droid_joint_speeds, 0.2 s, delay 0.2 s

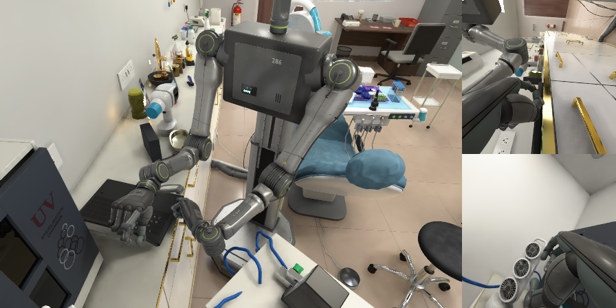R joints 28 -6 90 29 -26 -29, 816 -43 223, 77 32 -56, 51 21 83, 28, tips 24 23 128, 20 87 129, 7 52 88, -12 48 78, -25 46 71. L joints 32 -10 56 -110 95 34, 568 -128 6, 20 -80 -56, 83 45 -34, 0, tips 39 -93 112, 29 -133 144, 6 -48 76, -12 -45 70, -26 -44 65. Torso joints 935. Camera 1031 356 868, -68 -36 -64, -50 87 4

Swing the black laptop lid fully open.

[0.00, 0.05, 0.00, -0.28, 0.06, 0.28, 0.76, -0.010, 0.002, 0.000, 0.000, 0.000, 0.000, 0.000, 0.000, 0.000, 0.000, 0.000, 0.000, 0.000, 0.000, 0.000, 0.00, 0.00, -0.01, 0.00, 0.00, 0.00, 1.00, 0.000, 0.000, 0.000, 0.000, 0.000, 0.000, 0.000, 0.000, 0.000, 0.000, 0.000, 0.000, 0.000, 0.000, 0.000, 0.000]
